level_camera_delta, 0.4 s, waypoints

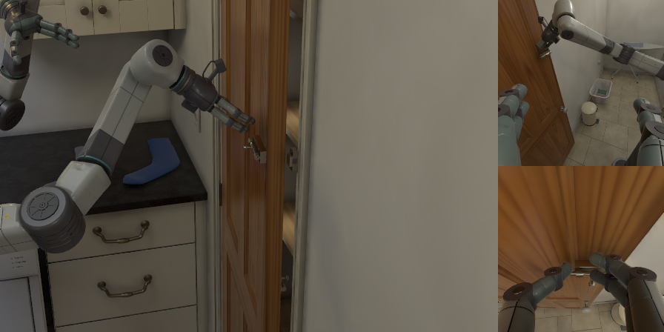R -5 716 1649, 78 61 15, 22 -4 -98, 21, tips 0 -19 146, 12 19 147, -12 18 147. L -477 643 1887, 60 34 -72, -79 13 -60, 126, tips 0 75 145, 12 -74 147, -12 -74 147. Camera 2224, 0 45 89, 100 -1 0

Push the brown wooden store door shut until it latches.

R539499507504508502499t500500500i500500500m500500500 L500500500500500500500
